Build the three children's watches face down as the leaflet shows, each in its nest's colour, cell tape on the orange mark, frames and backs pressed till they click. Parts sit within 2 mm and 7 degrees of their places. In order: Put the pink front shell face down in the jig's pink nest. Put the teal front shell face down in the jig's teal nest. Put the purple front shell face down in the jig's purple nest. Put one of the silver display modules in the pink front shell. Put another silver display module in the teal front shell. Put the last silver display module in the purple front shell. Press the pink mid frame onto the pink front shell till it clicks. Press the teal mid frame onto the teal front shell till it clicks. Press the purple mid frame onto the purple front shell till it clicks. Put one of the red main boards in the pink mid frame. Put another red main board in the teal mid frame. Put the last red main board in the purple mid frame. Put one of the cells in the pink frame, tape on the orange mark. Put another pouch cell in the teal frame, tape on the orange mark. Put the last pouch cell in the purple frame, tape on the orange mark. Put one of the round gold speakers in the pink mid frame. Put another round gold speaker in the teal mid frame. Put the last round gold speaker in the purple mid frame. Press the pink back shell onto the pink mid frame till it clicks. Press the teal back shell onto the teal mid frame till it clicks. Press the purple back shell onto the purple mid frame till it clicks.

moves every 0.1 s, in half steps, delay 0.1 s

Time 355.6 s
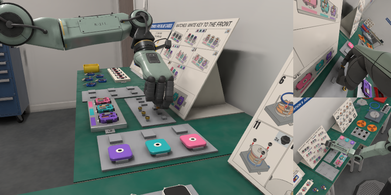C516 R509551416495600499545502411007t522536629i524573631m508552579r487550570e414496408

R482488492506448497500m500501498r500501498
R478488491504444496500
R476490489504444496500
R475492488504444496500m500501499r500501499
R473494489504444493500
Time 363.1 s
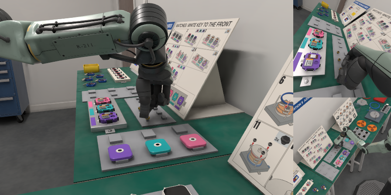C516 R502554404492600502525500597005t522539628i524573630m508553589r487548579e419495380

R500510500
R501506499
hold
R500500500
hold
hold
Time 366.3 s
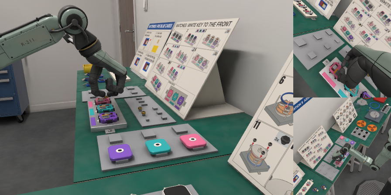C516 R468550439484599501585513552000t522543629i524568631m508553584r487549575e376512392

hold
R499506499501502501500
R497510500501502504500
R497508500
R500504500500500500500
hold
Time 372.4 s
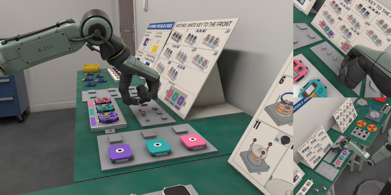C516 R493549423495600507589501546000t522542628i524568631m508553584r487549575e388510390

R430480489497520511500
R424492489497520511500
R430504489497518511500
R448514491497516511500
R470520498497510508500
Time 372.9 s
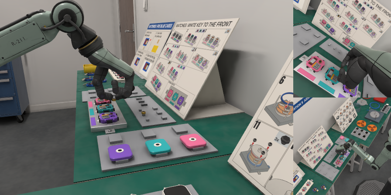C516 R475548420487599507595511530000t522542628i524568631m508553584r487549575e374513388

R489518500498506504500
hold
hold
hold
R499506501500498503500
R499510501
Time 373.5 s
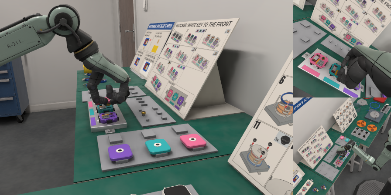C516 R473550420485599506595513527000t522542628i524568631m508553584r487549575e373513388

R500508500
R500506500
hold
hold
hold
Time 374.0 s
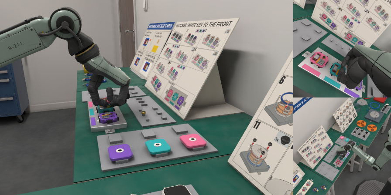C516 R473552420484598506595514528000t522542628i524568631m508553584r487549575e373513388

Rt500501500
Rt500501500i500499500
Rt500499500i500501500
hold
R500502500t500498500i500502500
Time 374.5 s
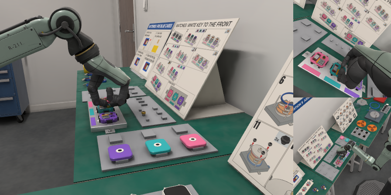C516 R473552420484598506595514528000t522542629i524568631m508553584r487549575e373513388

Rt500496500i499506500m500500502r500500502
Rt500497500m500500503r500500503
hold
Rm500500502
Ri500501500
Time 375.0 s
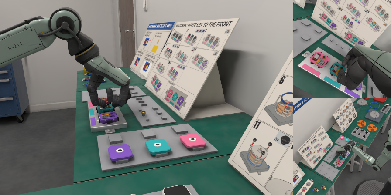C516 R473552420484598506595514528005t522539629i524574631m508553587r487549578e373513388

hold
R503500500
R504500502
R506500503
R507500502t501500500i500499500
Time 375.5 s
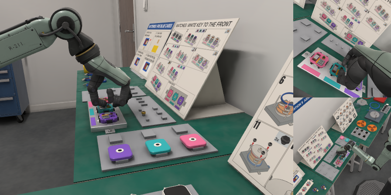C516 R474552420484598506595514528006t521538629i524574631m508553588r487549578e374513389

R507500502
Rt501501500m500500501r500500501
Rt500501500
Rm500500501
Rm500500501r500500501
hold
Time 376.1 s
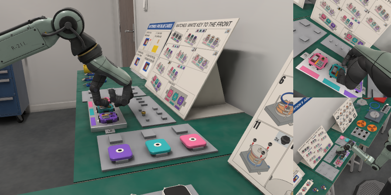C516 R475552421484598506595514528005t522539629i524574631m508552589r487549579e375512389

R500494500
R501482499
R513476493500502497500
R532476484502502493500
R552482473502500490500
R566488465500500489500
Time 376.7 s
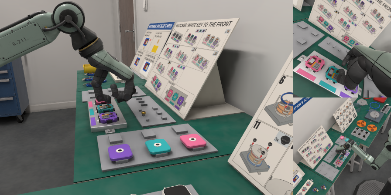C516 R480547418487599507596510527005t522539629i524574631m508552589r487549580e379512389

R566496465502502490500
R559500469502502490500
R546504476502502490500
R530508483500502492500
R516508491500500494500
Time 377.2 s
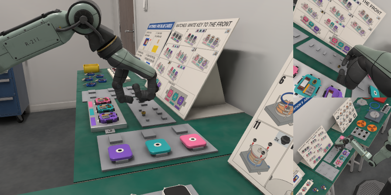C516 R496547410496600509597502526005t522539629i524574631m508552589r487549580e387510388

hold
R501500499
hold
hold
R504510510499500499500
R508520517
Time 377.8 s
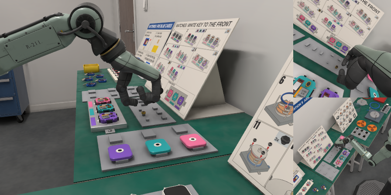C516 R498548409498600509597500526005t522539629i524574631m508552589r487549580e387510388

R508522520
R507522516
R503520509
R500516503
R500512500
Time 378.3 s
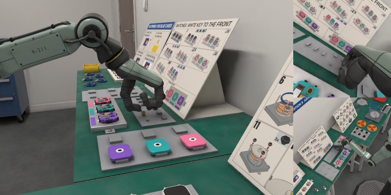C516 R499554413498600508597500526005t522539629i524574631m508552589r487549580e388510388

R500506500
R500502500
hold
hold
Rt500501500i500498500
Rt500504500i501495500
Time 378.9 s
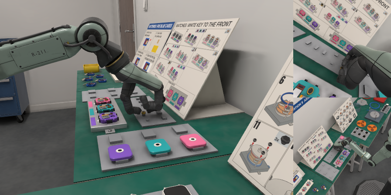C516 R499555413498600508597500526004t522539629i524573631m508552589r487549580e387510388

hold
Rt500504500i501495500
Rt500503500i500495500
Rt500499499i500499499r500500499
Rt500500499m500500498r500500498
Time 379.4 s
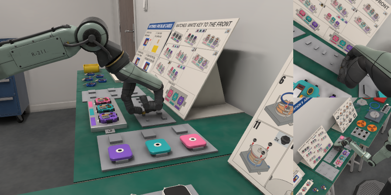C516 R499555413498600508597500526000t522543629i524568631m508552589r487549580e387510388

Rm500500497r500500497
R500498500t500502500i500498500m500500496r500500497
R500488500
R497476497r500500498
R483466488498500504500m500500499
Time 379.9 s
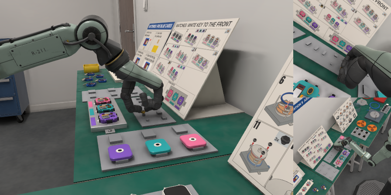C516 R499553413498600508597499526000t522542629i524568631m508552585r487549576e387510388

R464464479497500508500
R444472467498500510500
R433484458498498513500
R435500460498498513500
R444510467497500511500
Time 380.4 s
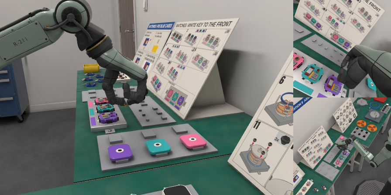C516 R484547404490599506596508527000t522542629i524567631m508553584r487549575e379512386

R464518479498500510500
R482520490
R493514496
R499506499499500501500
R499500499499500501500
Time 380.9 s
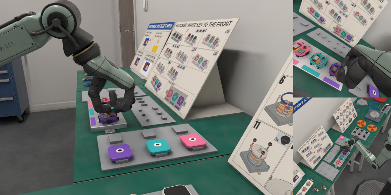C516 R479550401486599505596512526000t522542629i524567631m508553584r487549575e376512386

hold
R500500500
R501506501501500501500
R500510500
R500508500
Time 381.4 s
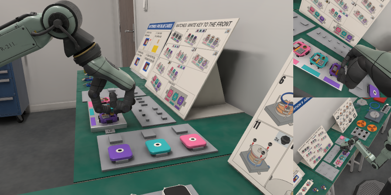C516 R479551401485599506596513526000t522542629i524567631m508553584r487549575e376512386

R500506500
hold
hold
hold
Rt500501499
Rt499500500i500499500
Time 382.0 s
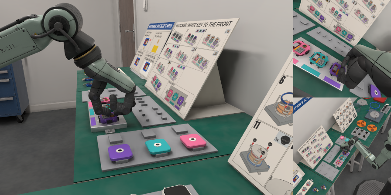C516 R479552401485599506596513526000t522542629i524567631m508553584r487549575e376512386

R500502500t500499500i500501500
Rt500499500
Rt501498500i500502500
Rt500498500i499503500
Rt500495500i499506500
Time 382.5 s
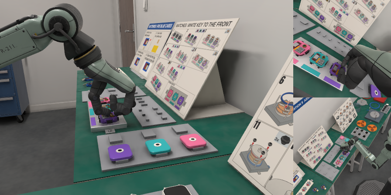C516 R479552401485599506596513526001t522541629i524569631m508552584r487549575e376512386

Rt500494500
Ri500502500
Rt500499500
Rt500502500
R503500500t500503500
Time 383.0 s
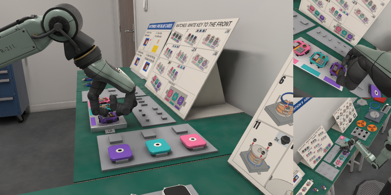C516 R479552401485599506596513526007t522536629i524573631m508552584r487549575e376512386

R504500502
R507500502
R507500502i500501500m500500501r500500501
R506500503
R504498502m500500503r500500503
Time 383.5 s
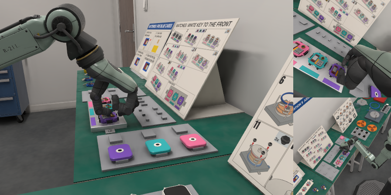C516 R480552402485599506596513526005t522539629i524573631m508552585r487549576e378512386

Rm500500503r500500503
Rm500500503r500500503
hold
Rm500500502r500500501
R501494499t500497500i499504500
R504480496t500493501i499507500
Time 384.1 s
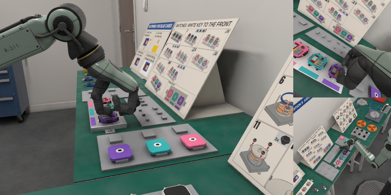C516 R480552401485599506596513526006t522538628i524575631m508552590r487549579e378512386

R520472484499500499500t500490501i498510500
R542474466497500494500t500489501i499510500
R562482453497500494500t500490501i499509499
R574488444497500494500t500494500
R580492439497500491500t500497499
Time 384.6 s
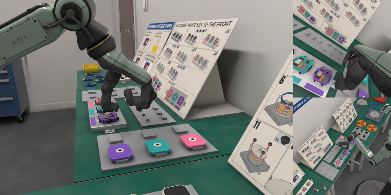C516 R494546391489599504596510526028t522524630i522589630m508552590r487549579e390509383

R581494435497502491500i500501500
R580498436496502493500
R581502438497500491500
R578506440497500491500
R570508446496502490500
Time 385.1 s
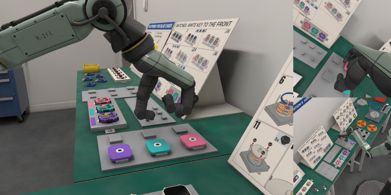C516 R516546374495600502596505526029t522523629i522590630m508552590r487549579e408501376

R554510458
R536514471496500493500
R519512485
R506508495
hold
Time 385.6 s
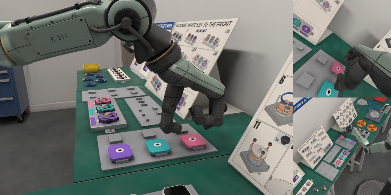C516 R525549366499600500597501526029t522523629i522590630m508552590r487549579e414497373

hold
R500508506
R501518510500500497500
R501522510
R501520510
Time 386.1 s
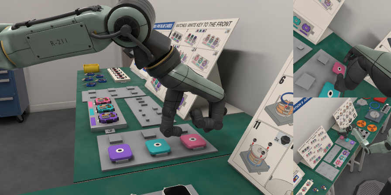C516 R526552368500600500597500526029t522523629i522590630m508552590r487549579e413498374

R500518506500498500500
R499516501
R500510500
R500506500
hold
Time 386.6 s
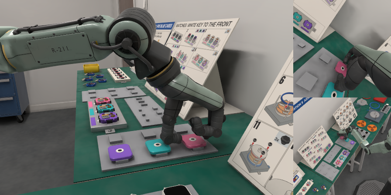C516 R526556368500600500596500526029t522523629i522590630m508552590r487549579e414498374

R500500500
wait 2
Rt500503500i500497500
Rt500504500i500495500
hold
Rt500504500i500495500
Rt500504500i500495500
Rt500499500i500500501
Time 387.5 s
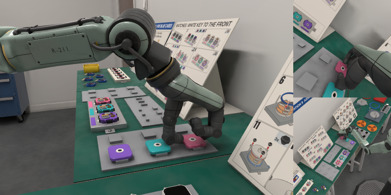C516 R526556368500600500596500526022t522527629i522584630m508552590r487549579e413498374

Rt501504498i501495498m500500498r500500499
Rt501510496i502490495m500499496r500500496
Rt501514495i502486494
Rm500500496r500500496
Rt501516495i503485494m500500496r500500497
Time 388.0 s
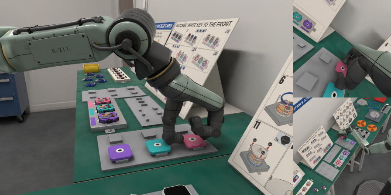C516 R526556368500600500596500526022t523527629i522584630m508551586r487549576e413498374

Rm500500496r500500497
R499492501m500500496r500501497
R496478504
R485466519m500500496r500501497
R468462541
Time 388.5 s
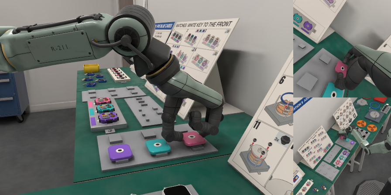C516 R525552369501600500596500526022t523527629i524584630m508552580r487550571e412499375

R448466562m500501497r500501497
R435476574
R431484581
R429488583m500501499r500501499
R429492583
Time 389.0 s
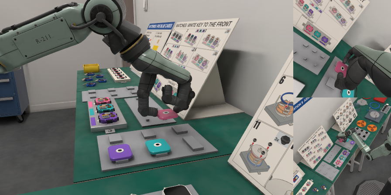C516 R509545388501600500597499526022t523527629i524584630m508553577r487551568e395507384

R429494583
R428498584
R429500585
R431502584
R429504583
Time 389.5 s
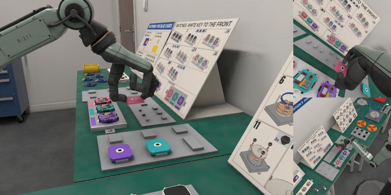C516 R490544412501600500597499526023t523527629i524584630m508554576r487552567e378512389

R431506581
R429508583500498500500
R434510578
R438514572
R453520555
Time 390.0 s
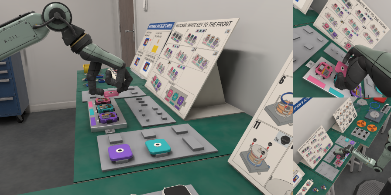C516 R471546434502600499596499527023t523527629i524584630m508554576r487552567e366513389

R472524532
R487520515
R497512506
hold
R500500500
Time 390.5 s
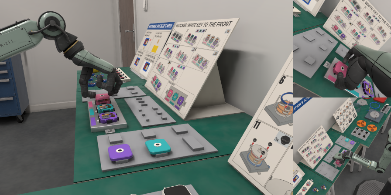C516 R465550441501600499596499527023t523527629i524584630m508554576r487552567e364513388

hold
hold
hold
R501504499507500502500
R500508497513500502500
R500508497510500499500
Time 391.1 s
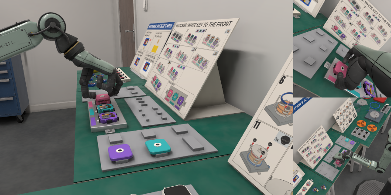C516 R465551441500600504596499527023t523527629i524584630m508554576r487552567e362514387

R499508499504500499500
R499510499
R499512499
R499518499
R497524500
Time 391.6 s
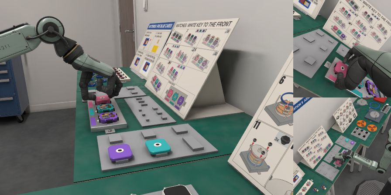C516 R465552441501600507596497527023t523527629i524584630m508554576r487552567e361513387

R496528498
R496532498
hold
R497526500
R500514500
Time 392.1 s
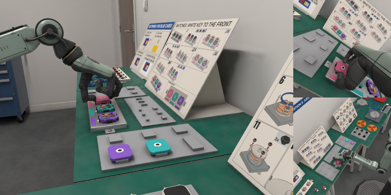C516 R465553441502600507596496527023t522528627i524585630m508554576r487552567e361513386

R500500500
R500498500
hold
R500500500
hold
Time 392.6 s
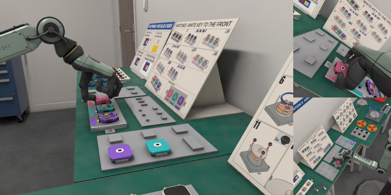C516 R465553441501600506596498527022t523528629i524585631m508554576r487552567e361514387

Rt501511497i501488496
Rt500504499i500496499
R500500500t500499500i500501500
R500498500
R501496499t500498500i500502500
R503484497
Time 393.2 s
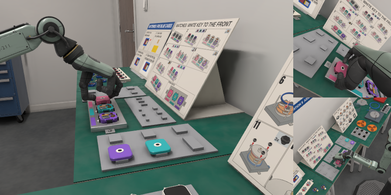C516 R465552441501600506596498527024t522527629i523586631m508554576r487552567e361514387

R506474489t499496500i499504500m500499504r500498504
R518472467499500501500t500497500m500500507r500497507
R530476444m500500507r500498509
R541482426497500500500m500500507r500499507
R545486414m500499506r500500505
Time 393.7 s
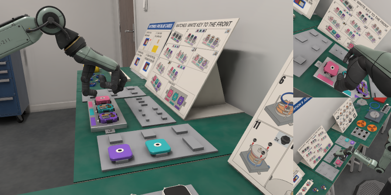C516 R471546429501600505596498527029t522523629i522589631m508553584r487549576e365513388

R548490411497502500500m500499505
R548494411i499500500r500500502
R548496411
R547498410497500500500
R547498410
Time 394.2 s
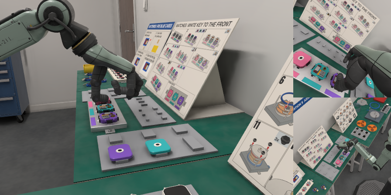C516 R484544404500600504596499527028t522523629i522589631m508552589r487549580e374513386

R548500411497502500500
R548502411
R548504411497500500500m500500501
R548504411496500498500
R547506412
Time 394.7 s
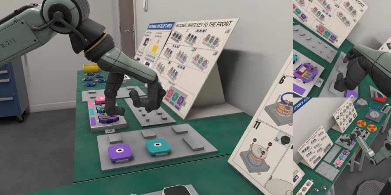C516 R498545379500600503596499526028t522523629i522589631m508552590r487549580e388509380

R542510419497502500500
R538512432
R527514453497500500500
R515514472
R506510486
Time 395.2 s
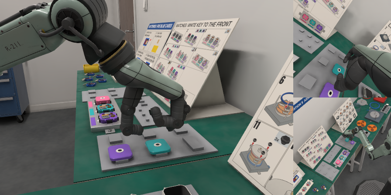C516 R506548362499600501596500526028t522523629i522589631m508552590r487549580e398506374

hold
hold
hold
R500508506497500500500
R500518508
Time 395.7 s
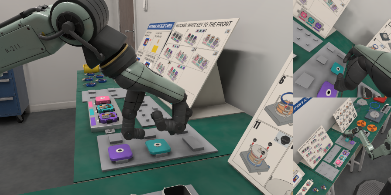C516 R506549362500600500597500526028t522523629i522589631m508552590r487549580e398506374

R501522510499500499500
R501520507
R498518504
R499514501
R500510500
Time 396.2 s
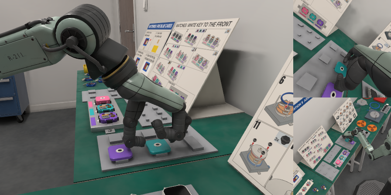C516 R507555363500600500597500526028t522523629i522589631m508552590r487549580e396506375

R500506500
hold
R500502500
hold
hold
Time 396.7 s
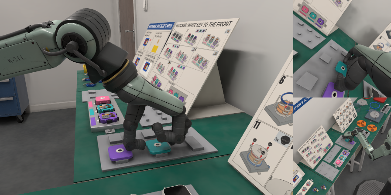C516 R507556363500600500597500526028t522523629i522589631m508552590r487549580e396506375

Rt499501500i500499500
Rt500504500i501496500
hold
Rt500505500i500495500
Rt500504500i500495500
Ri500495500
Rt500503498i501495498m500500498r500500499
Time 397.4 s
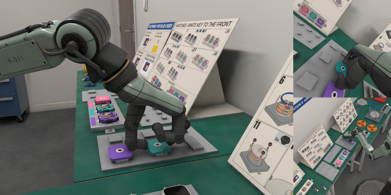C516 R507556363500600500597500526022t522527629i522585631m508552590r487549580e396506375

Rt501509496i502490495m500500496r500500496
Rt502514495i503486494
Rt501514495m500500496r500500496
R500498500t501516495i502484494m500500496r500500497
R497484503m500500496r500500497
